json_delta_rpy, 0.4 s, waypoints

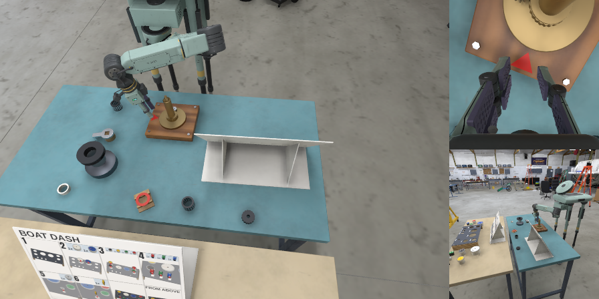R 556 3 81, -7 19 -98, 93 37 0, 35. Base. Camera 1204 422 858, -52 -8 -85, -10 99 -3

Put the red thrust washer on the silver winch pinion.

{"arm": {"position": {"x": 23.1, "y": 4.2, "z": 0.2}, "rotation": {"roll": 0.0, "pitch": 0.0, "yaw": 12.1}, "grip": 0.63}, "base": {"forward": 0.1, "left": 0.1, "turn_left": 0.0}}
